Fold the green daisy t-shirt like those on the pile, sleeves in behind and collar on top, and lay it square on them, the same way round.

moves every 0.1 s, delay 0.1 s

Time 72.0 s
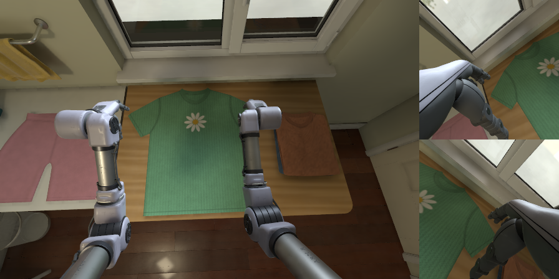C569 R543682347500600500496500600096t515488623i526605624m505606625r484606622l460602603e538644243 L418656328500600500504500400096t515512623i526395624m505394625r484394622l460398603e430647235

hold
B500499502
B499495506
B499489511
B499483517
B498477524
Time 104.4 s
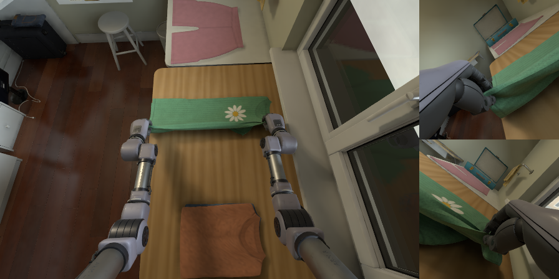C569 R570711355498593536495464593000t516545622i522559626m505558626r489552622l471552609e561648240 L424711347498593536505536407000t516456622i522440626m505442626r489447622l471447609e442649233

R501505490 L500505489499500500500
R501505489499501500500 L501506487
R501507487 L501507486499500499500
R501508486 L501507487
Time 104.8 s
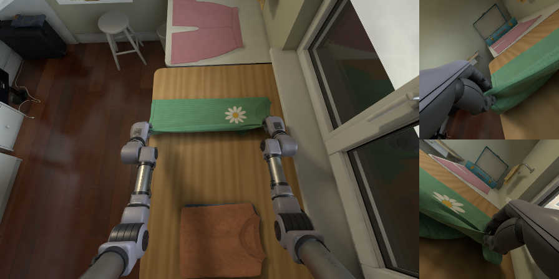C569 R570713351498594535495465594000t516545622i522559626m505558626r489552622l471552609e561649237 L424713343498594535505535407000t516456622i522440626m505442626r489447622l471447609e443650229

R501508487 L500507488499500500500
R501507488499500500500 L501507488
R501508488 L501508488
R501509488 L500508488
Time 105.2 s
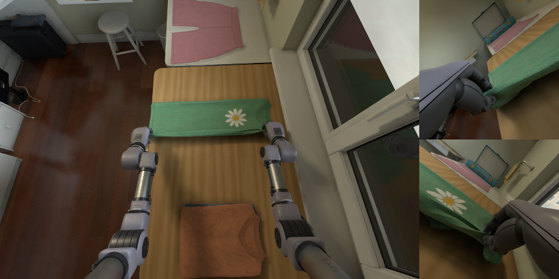C569 R570716346498594534495466594000t516545622i522559626m505558626r489552622l471552609e561650233 L425716338498594534505534406000t516456622i522440626m505442626r489447622l471447609e443651225

R501509488 L500509488
R501509488 L500510488
R501510489 L500510489
R501510490 L501510489
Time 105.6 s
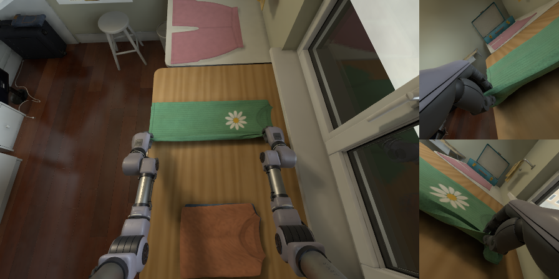C569 R571720341498594534495466594000t516545622i522559626m505558626r489552622l471552609e561651229 L425720333498594534505534406000t516456622i522440626m505442626r489447622l471447609e443652221

R500508491 L500508491
R500506493 L500506493
R500503497 L500503497
hold
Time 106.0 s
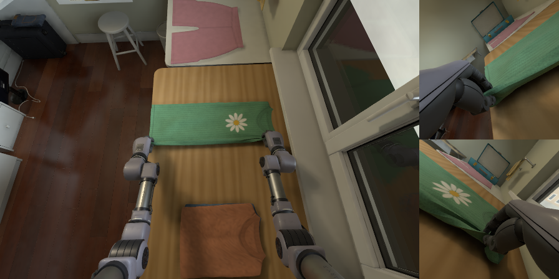C569 R571723337498594534495466594000t516545622i522559626m505558626r489552622l471552609e561652226 L425723329498594534505534406000t516456622i522440626m505442626r489447622l471447609e443653219

hold
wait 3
R500501499 L500500499
R500501497501500500500 L500501498
R500502495 L500502496501500500500
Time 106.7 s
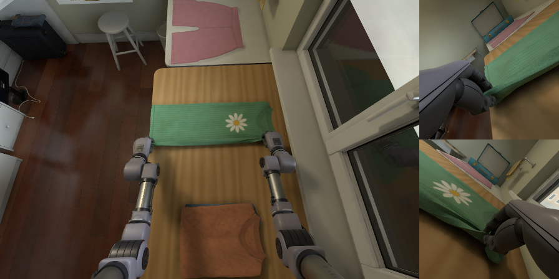C569 R571724337498594534495466594000t516545622i522559626m505558626r489552622l471552609e561652226 L425724329498594534505534406000t516456622i522440626m505442626r489447622l471447609e443653219

R501503494501500500500 L500503495
R501503494501500500500 L500503495501500500500
R501503493501500500500 L500503495501500500500
R500502493502500500500 L500503494502500500500
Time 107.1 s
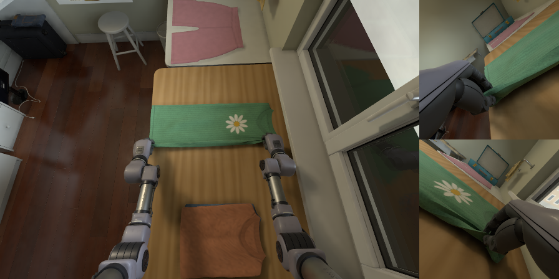C569 R571725335498593535495464593000t516545622i522559626m505558626r489552622l471552609e562652224 L426725327498593536505536407000t516456622i522440626m505442626r489447622l471447609e443653217

R500502494 L500502495
R500502495 L500502496
R500502497 L500501497
R500501498 L500501498
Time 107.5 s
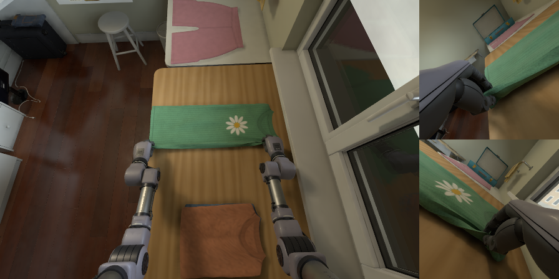C569 R571725332498593537495463593000t516545622i522559626m505558626r489552622l471552609e562653222 L426725325498593537505537407000t516456622i522440626m505442626r489447622l471447609e443653216

R500501499500500500500
hold
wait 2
Rt503526486i498479491 Lt503474486i498520492m500510495
R500499499t502517492i499484494m500492496r500501500l500502500 Lt501484493i499515495m500507497r500500499l500498500
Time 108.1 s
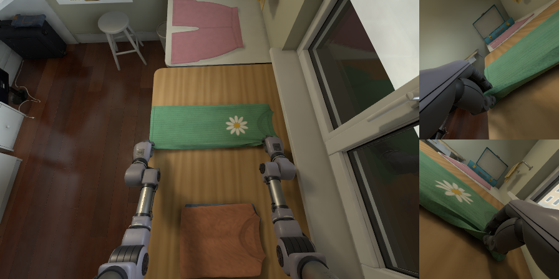C569 R571726332498593537495463593000t516545622i522559626m505558626r489552622l471552609e562653221 L426726325498593537505537407000t516456622i522440626m505442626r489447622l471447609e443653215

Rt500499500i500495498m500499498r499506500l499505500 L500498499t500502500i500504498m500500499r499494500l498493500
R501498498t499493502i500498499m500499499r500505499l499507500 L500497498t499508502i500502499r500495500l499495500
R501497498t499488502i500501499m500503499r499507499l499507500 L500498497t499513502i500498499m500496499r499493500l498492500
R501497497t499491502i500500499m500501500r500502500l499504500 L500498497t499510502i500499500m500499500r500498500l499497500
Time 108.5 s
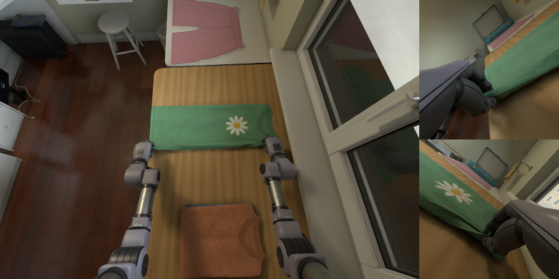C569 R571725332498593537495463593003t515540623i521558626m505558625r488557622l470557609e562653221 L426725325498593537505537407004t516461623i521441625m505442625r488442622l470442609e443653214

R500497495t500491501i500504500m500504500r500504500l499505500 L500496495t499509501i500496500m500496500r500496500l499495500
R500496493t500493500i501507500m500506500r499506500l499507500 L500495494t500506500i501494500m500494500r499494500l499494500
R500493491t500492499i501510500m500509500r499509500l498507500 L500494491t500507500i501491500m500491500r499491500l498492500
R501491490t500491500i501511500m500510500r499510500l498509500 L501491490t500509500i501489501m500489501r499490500l498491500
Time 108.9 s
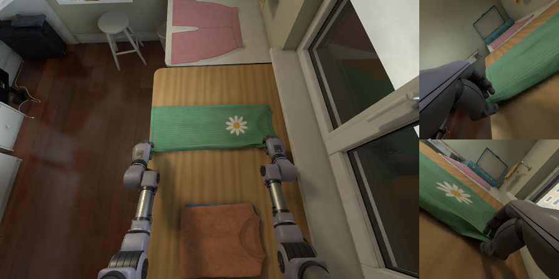C569 R571723329498593537495463593020t515529625i522563625m505563625r488563621l468564609e562653218 L426723322498593537505537407020t515472625i522436625m505436625r488436622l468435609e443653212

R501488489t500490500i501511500m500511500r499511500l498510500 L501487489t500510500i501490500m500490500r499490500l498490500
R500485490l498509500 L501485490t500507500m500493500
R500480491l499505500 L500481491
R500478493 L500478493
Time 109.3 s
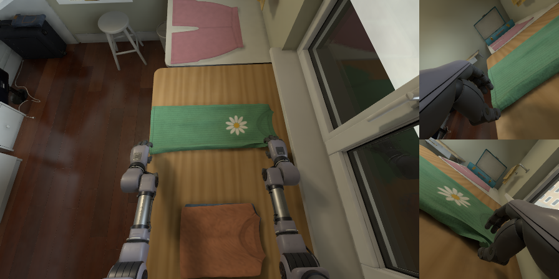C569 R571718325498593537495463593042t515519624i523575625m505575625r487575621l466576609e563654211 L426718318498593537505537407041t515481625i523425625m505425625r487425622l466424609e444654205

R501477495 L500478495
R501480497 L500480497
R500487499 L500487499
hold
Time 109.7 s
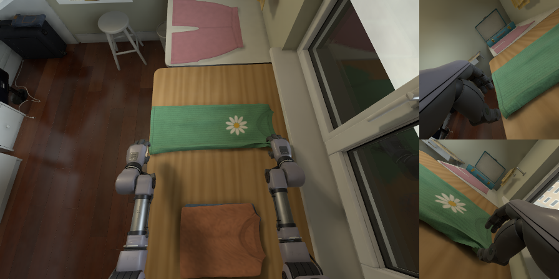C569 R572709323498593537495463593043t515518624i523576625m505576625r487576621l466576609e564653205 L426709316498593537505537407042t515482625i523424625m505424625r487424622l466424609e443654200

hold
hold
hold
R493499504499500500500t500499500i500501500m500501500r500501500l500501500 L506499504499500500500t500501500i500499500m500499500r500499500l500499500
R485498508497499501500t500498500r500502500 L513497509497501499500
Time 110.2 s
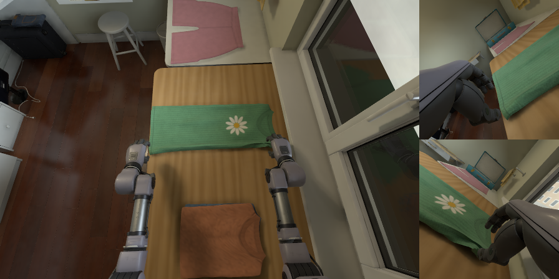C569 R571708323498593537495463593043t515518624i523576625m505576625r487576621l466576609e564653205 L426708316498593537505537407042t515482625i523424625m505424625r487424622l466424609e443654199

R476496514495499502500t500496500i500503500m500503500r500504500l499503500 L521495516495501498500t500504500i500497500m500497500r500496500l499497500
R469494517493500502500t500498500i500501500m500501500r500502500l500502500 L526494520494501498500t500501500i500499500m500499500r500499500l500499500
R465494519493500502500t500496500i500504500m500504500r500504500l499504500 L529495522493500498500t500504500i500496500m500496500r500496500l499496500
R465494519493500502500t500499500i500501500m500501500r500501500l500501500 L528494522493500497500t500501500i500499500m500499500r500499500l500499500
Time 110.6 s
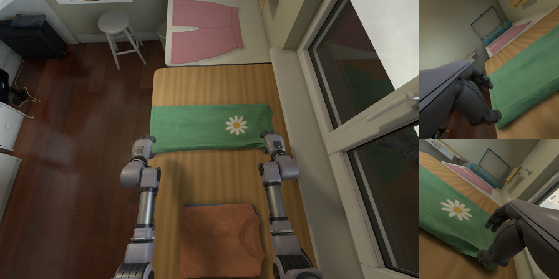C569 R562707328496595531495469595048t515515624i523578625m505578625r486579621l465579610e556654211 L434707321501595531505531405047t515484625i523422625m505422625r486422622l465422609e450654206

R465495518492499502500t500496500i500505500m500505500r500504500l499504500 L529494521492501497500t500505500i500495500m500496500r500496500l499496500
R466494518492499502500t500499500i500501500m500501500r500501500l500501500 L528494521493501497500t500501500i500499500m500499500r500499500l500499500
R466494518493500502500t500496500i500504500m500504500r500504500l499504500 L528495521493501497500t500504500i500496500m500496500r500496500l499496500
R468495517493500502500t500495500i500504500m500504500r500505500 L523496517494500498500t500505500i500495500m500495500r500495500l499495500
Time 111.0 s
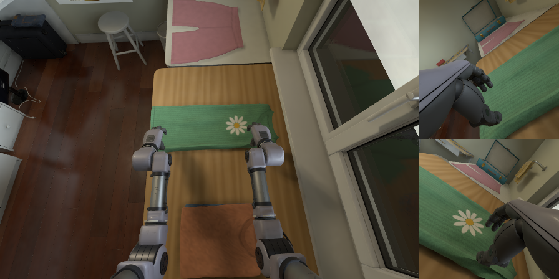C569 R547705335493598520495480598054t515512624i524582625m505582625r486582621l465582610e545652222 L446705330505598521505521402053t515488625i524419625m505419625r486419622l465418609e458652218

R479497511l499503500 L513497510497500499500
Rl500502500
Rm500501500
hold
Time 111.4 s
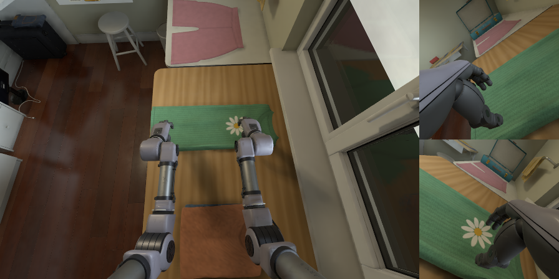C569 R538704339492599514495486599063t515508624i524585625m505585625r486586621l464586610e539650229 L453704335507599515505515401062t515492625i524414625m505414625r486414622l464413609e462650224

R500499501
hold
B500501499
B500505496
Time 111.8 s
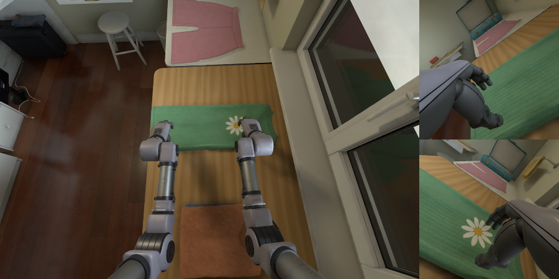C569 R538704339492599514495486599063t515508624i524585625m505586625r486587621l464586610e539650229 L453704335507599516505515401063t515492625i524414625m505414625r486414622l464413609e462650224

B501510491
B501515486
B502520482
B502526477
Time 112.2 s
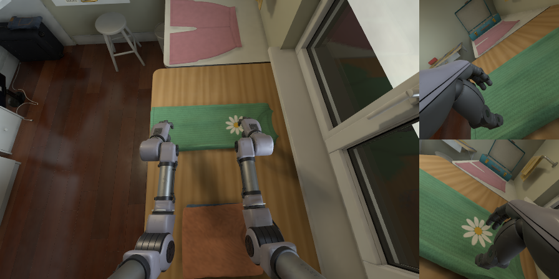C569 R538703339492599514495486599063t515508624i524585625m505586625r486587621l464586610e539650229 L453704335507599516505515401063t515492625i524414625m505414625r486414622l464413609e462650224

B502531472
B503535468
B504539465
B504545460
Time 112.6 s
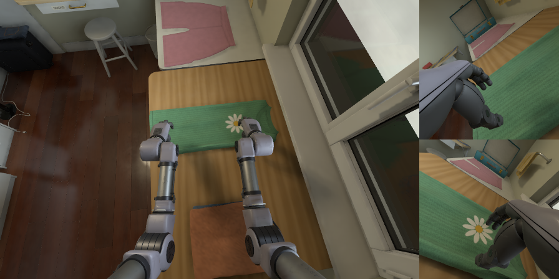C569 R538703339492599514495486599063t515508624i524585625m505586625r486587621l464586610e538650229 L453704335506599516505515401063t515492625i524414625m505414625r486414622l464413609e460650225

B504549456
B505553453
B506556449
B507560446
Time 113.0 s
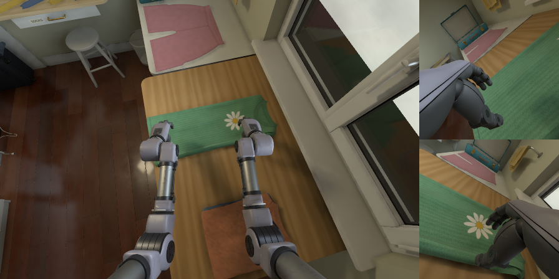C569 R539704339492599514495486599063t515508624i524585625m505586625r486587621l464586610e539650229 L453704334507599515505515401063t515492625i524414625m505414625r486414622l464413609e462650224

B507564442
B508567439
B508569437
B508570437
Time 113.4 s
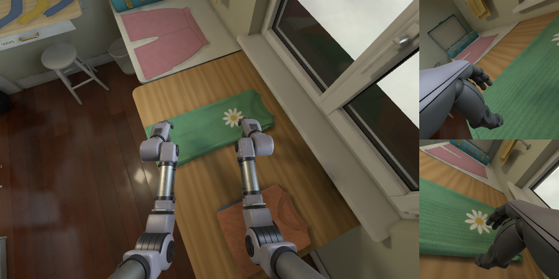C569 R538704339492599514495486599063t515508624i524585625m505586625r486587621l464586610e539650229 L453704334506599515505515401063t515492625i524414625m505414625r486414622l464413609e462650224

B509573434
B509575432
B509576431
B509577430
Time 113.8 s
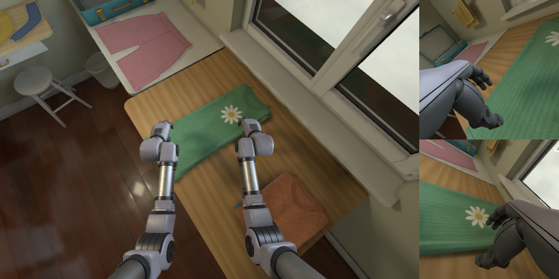C569 R538704339491599514495486599063t515508624i524585625m505586625r486587621l464586610e539650229 L453704335506599515505515401063t515492625i524414625m505414625r486414622l464413609e462650224

B510578430
B509576431
B510578429
B509576431
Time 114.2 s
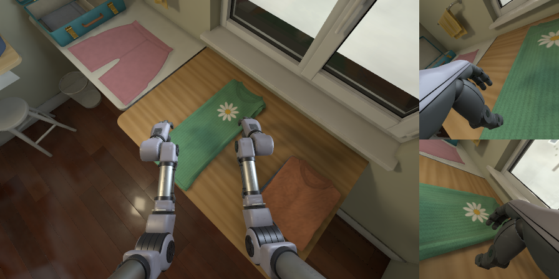C569 R539703339492599514495485599063t515508624i524585625m505586625r486587621l464586610e539650229 L453704335506599515505515401063t515492625i524414625m505414625r486414622l464413609e462650224

B509575433
B509575432
B509572434
B508570437
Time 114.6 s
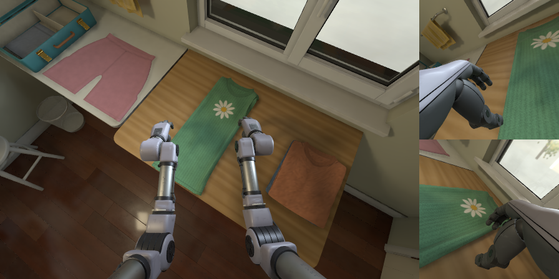C569 R538704339491599514495486599063t515508624i524585625m505586625r486587621l464586610e539650229 L453704334506599515505515401063t515492625i524414625m505414625r486414622l464413609e462650224

B508568438
B507567439
B507563442
B506560446
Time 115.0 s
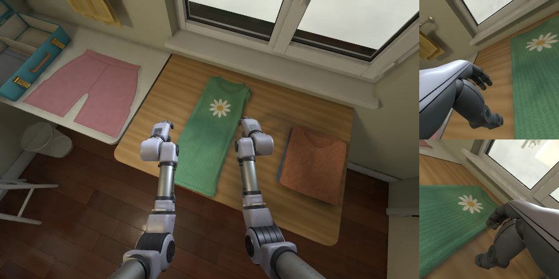C569 R538704339491599514495486599063t515508624i524585625m505586625r486587621l464586610e539650229 L452704335506599515505515401063t515492625i524414625m505414625r486414622l464413609e462650224

B506557449
B505552453
B505548456
B504545459
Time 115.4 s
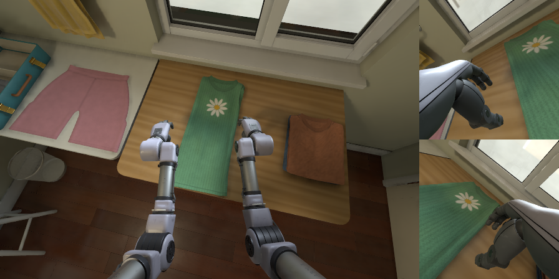C569 R538704339491599514495486599063t515508624i524585625m505586625r486587621l464586610e539650229 L452704335506599515505515401063t515492625i524414625m505414625r486414622l464413609e462650224

B504540465
B503535469
B503530473
B502525477
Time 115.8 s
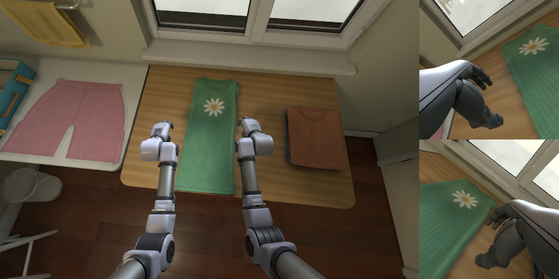C569 R538704339492599514495486599063t515508624i524585625m505586625r486587621l464586610e539650229 L453704335506599516505515401063t515492625i524414625m505414625r486414622l464413609e462650224

B501520481
B501515486
B501510491
hold
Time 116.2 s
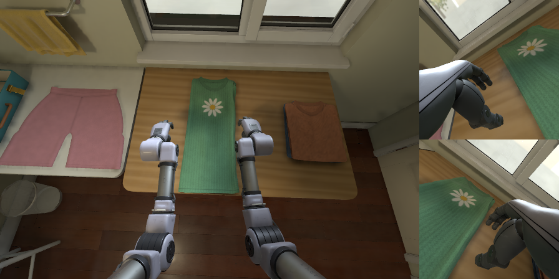C569 R538704339492599514495486599063t515508624i524585625m505586625r486587621l464586610e539650229 L453704335506599516505515401063t515492625i524414625m505414625r486414622l464413609e462650224

hold
hold
hold
hold
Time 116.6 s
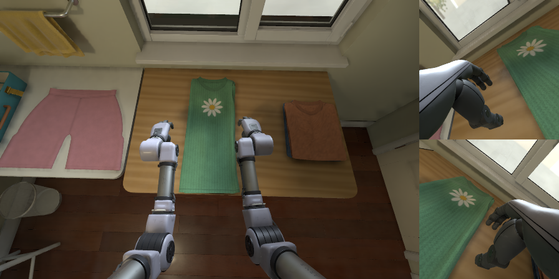C569 R538704339492599514495486599063t515508624i524585625m505586625r486587621l464586610e539650229 L453704335507599516505515401063t515492625i524414625m505414625r486414622l464413609e462650224

B502501497
B511505486
B522509474
B526510471
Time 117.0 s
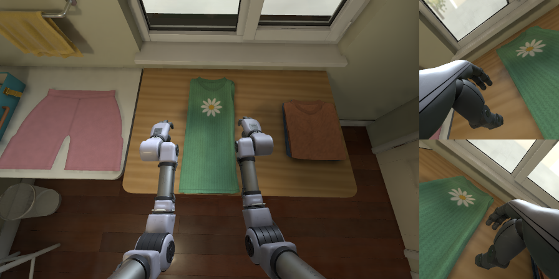C569 R538704339492599514495486599063t515508624i524585625m505586625r486587621l464586610e539649229 L453704334507599515505515401063t515492625i524414625m505414625r486414622l464413609e462650224

B517506480
hold
hold
hold
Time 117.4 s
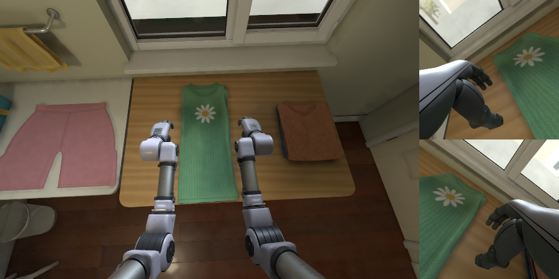C569 R538703340492599514495486599063t515508624i524585625m505586625r486587621l464586610e539650229 L453704335507599516505515401063t515492625i524414625m505414625r486414622l464413609e462650224

hold
hold
hold
R497501501500498501500t500498500i500502500m500502500r500502500l500502500 L502501501499503499500t500502500i500498500m500498500r500498500l500498500
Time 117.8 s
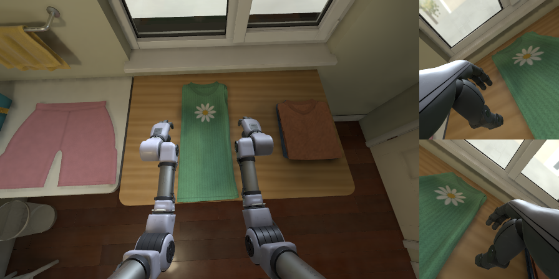C569 R538703339492599514495486599063t515508624i524585625m505586625r486587621l464586610e539650229 L453704335507599516505515401063t515492625i524414625m505414625r486414622l464413609e462650224

R493502502499495502500t500499500r500501500l500501500 L504502503499506498500i500499500l500499500
R489505503498493504500t500496500i500505500m500505500r500504500l499502499 L506504506499508496500t500505500i500496500m500495500r500495500l499497499
R486507503497491505500t500499500i500501500m500501500r500501500l500501500 L509507507498510495500t500502500i500499500m500499500r500498500l500499500
R486509504497491504500t500497500i500502500m500502500r500502500l499502499 L510509508497511496500t500502500i500498500m500498500r500498500l500498499
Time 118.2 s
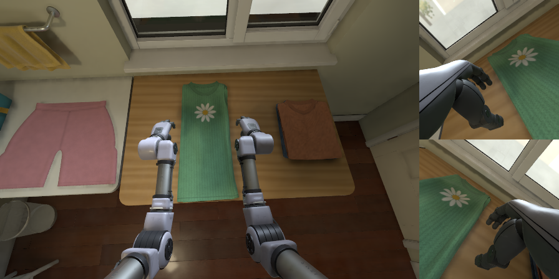C569 R536705340488599512490487599067t515506624i524588625m505588625r486588621l463587609e540649231 L454705336511598514499514401067t515494625i524412625m505412625r486412622l463412609e460650226

R486511505497491503500l500502500 L511510508497510496500i500499500
R485513505497492503500 L511512508497509497500
R485514505497493502500l500500501 L512513508497508498500l500501501
R486514506497494501500l500499500 L512514508497507499500
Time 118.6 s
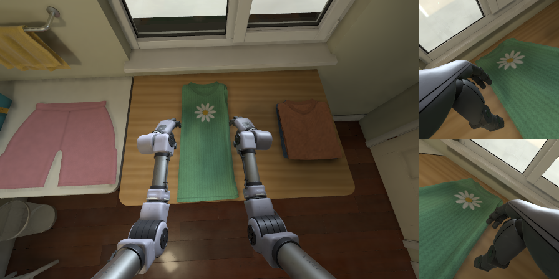C569 R529709341482598506478490597071t514504624i524590625m505590625r485590621l463590609e541648237 L459709339518598507485510402071t514496625i524410625m505410625r485410622l463410608e457648234

R486516507498494500500l500499500 L512516508497505499500
R486519508498495500500l500501500 L512519508497505500500l500499500
R486521507497496500500 L513521508497504500500
R489517507497497500500 L511518507498503501500
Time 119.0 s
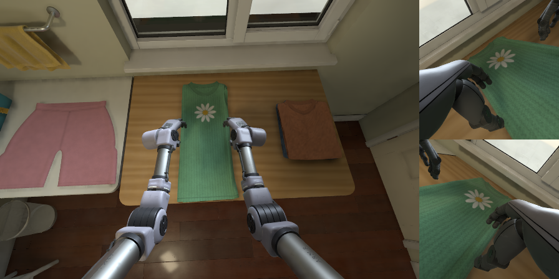C569 R523716344481598500470494595072t514503624i524590625m505590625r485590621l464586610e540644245 L464716342519598501476506403071t514496625i524410625m505410625r485410622l463411609e456644243

R492513504498498499500 L508514505498502501500
R496508502 L504508502
L501502501
hold
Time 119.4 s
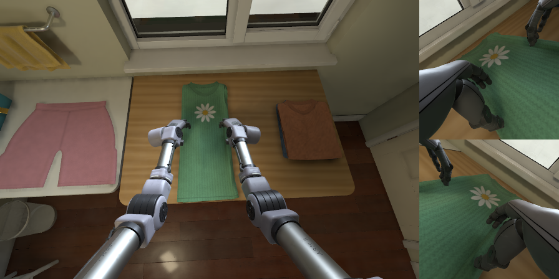C569 R520722346482598497467497594072t514503624i524590625m505590625r485590621l463589609e540640253 L468722344518598498473503404071t514496625i524410625m505410625r485410622l463410609e456640250

hold
L500500500
R500505500 L500505500
R500509500 L501510500
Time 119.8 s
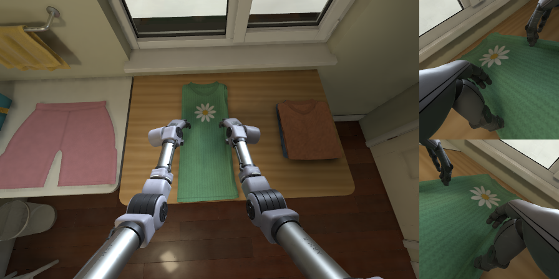C569 R520722346482598497467497594072t514503624i524590625m505590625r485590621l463589609e540640253 L468722344518598498473503404071t514496625i524410625m505410625r485410622l463410609e457640250

R500511500 L500511500
R499509500 L500508500
R499507499t501500500 L500507499
L501505500
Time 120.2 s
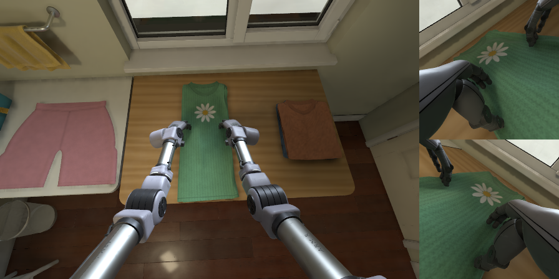C569 R519726346482598497467497594072t515503624i524590625m505590625r485590621l463589609e540638256 L468726344518598498473503404071t514496625i524410625m505410625r485410622l463410609e456638254

L501504499
R500502499 L501504499
R500503499
hold
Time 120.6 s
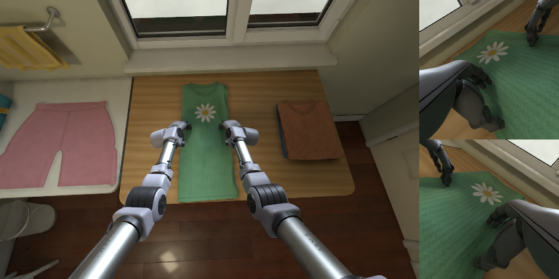C569 R519727346482598497467497594072t515503624i524590625m505590625r485590621l463589609e540637257 L468727345518598498473503404072t515498624i524410625m505411625r485410622l463410609e456637255

Rt500501500 Lt501498500m500498501
R500503498
Rr500501501 Lm500497501
Rt500502500 Lt500498500
Lm500496500
Rm500501501 Lt500497500
Rm500502501r500502500
Rt500503501
Rr500502499 Lm500497501
hold
Rt500504500i500498500m500498500r500499500l500499500 Lt500496500i500502500m500501500r500502500l500502501
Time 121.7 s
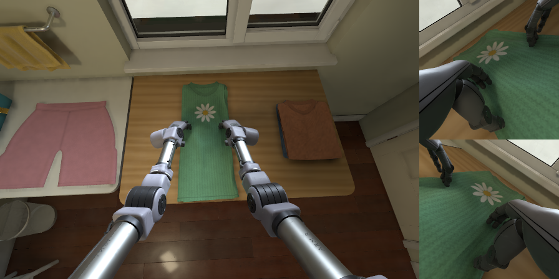C569 R519727346482598497467497594072t515503625i524590625m505590626r485590622l463589609e540637257 L468727345518598498473503404071t515497624i524410625m505410625r485410622l463410609e456637255

Rt500508500i500495500r500495500l501496500 Lt500493500i500504500r501506500l501505501
Rt501520499i499489500m500495499r501493500l501496500 Lt500486500i499508500m500504500r501507500l501506501
Rt501531497i499484500m500491499r501493500l501497499 Lt500481499i499510500m500505500r501507500l501505500
Rt501531495i499484499m500489499r501493500l500498498 Lt501480499i499510500m500507500r501506500l501504500
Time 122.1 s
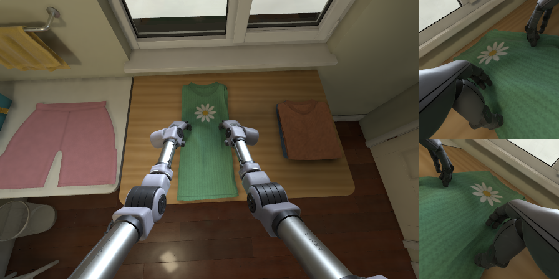C569 R519727346482598497467497594058t516512624i524582625m505587625r486586621l465582611e540637257 L468727345518598499473503404060t515489624i524416625m505412625r486414622l464416610e456637255

Rt500520496i499487498m500489499r501491500l501495498 Lt500487499i499508500m500508500r501507500l501506500
R500502498t500506499m500491500r501492500l501497499 L500504496t500494499r501507500l501504500
Rt499493502i500502500m500497500r500496500 L500504496t499503500i500500499m500503500r500504500
Rt499482504i501510502m500504501r500502500l499503500 Lt499510501i500495500m500500501r500499500l500498500
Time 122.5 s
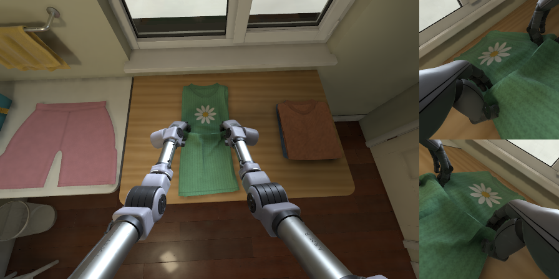C569 R519727346482598497467496594021t516535621i522567624m505575624r486578622l466578609e540637257 L468727345518598499473504404037t516474623i523425625m505419625r486421622l465422610e456637255

Rt499478503i501514502m500507501r500504500l499504500 Lt499513501i501493500r500497500l499496500
Rt499480502r500505500l499504500 Lt500512501m500499501r500497500
Rt499484500m500505500 Lt500510500r500497500
Rt499487500r500503500 Lt500508500
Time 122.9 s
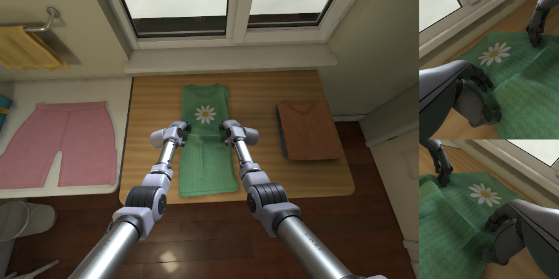C569 R519727346482598497467496594048t516518624i523580626m505580625r486581621l465581609e540637257 L468727345518598499473504404050t515484624i524419625m505419625r486419622l465418610e456637255

Rm500503501 Lt499507500m500498500r500498500
R500503497t499501500i500498500m500498501r500498500l500498500 L500505496t499499500i500502500m500502500r500502500l500501500
R500504497t500509500i500497500m500499500r501494500l501495500 Lt500492500i500503500r501506500l501504500
Rt501523498i499490499m500495499 Lt501481499i499508500m500504500l501506500
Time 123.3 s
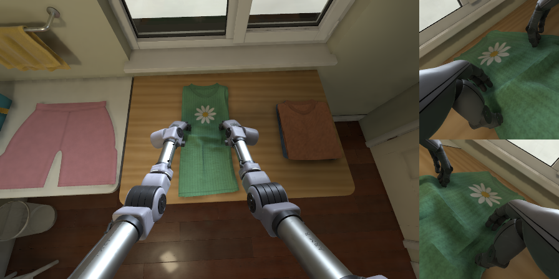C569 R519727346482598497467497594058t515509624i524581626m505582626r486582621l465581609e540637258 L468727345518598499473504404056t515490624i524419625m505419625r486419621l465418610e456636255

Rt502534493i499485497m500492498 Lt501472495i499512499m500506499
Rt502535490i499483496m500490498r500495500l501497500 L500504495t502469492i499515497m500509498r500504500l501504500
Rt501521494i499487498m500490499r501492500l501494500 Lt501479494i499512498m500510499r501507500l501506500
R500504497t500503500i500495500r501490500l502491500 Lt500496500i500505499r501509500l501507500
